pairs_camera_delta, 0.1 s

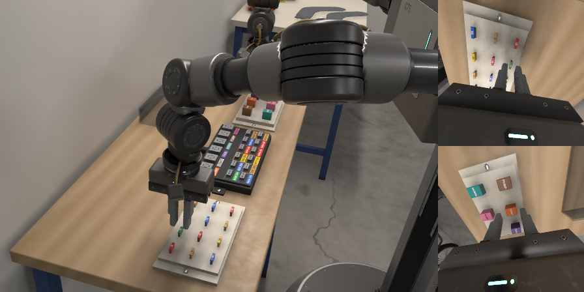R 102 -164 1344, -7 84 53, -96 -20 20, 38. L -74 142 868, -7 84 53, -96 -20 20, 16. Camera 639, 7 -84 -53

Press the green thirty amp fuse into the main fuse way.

R: position x=-1 y=+1 z=+2 rotation rx=+0.0 ry=+0.5 rz=+0.1 | L: position x=+0 y=+0 z=+0
